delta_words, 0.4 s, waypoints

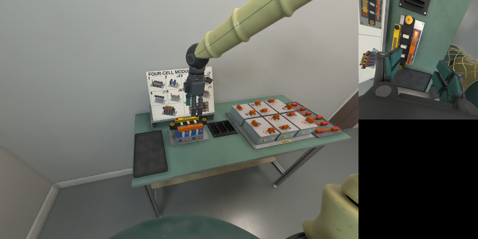R 69 368 515, 1 100 0, 21 0 -98, 80. Base. Camera 627, 0 65 76, 100 0 0

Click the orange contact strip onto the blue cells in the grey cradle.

done
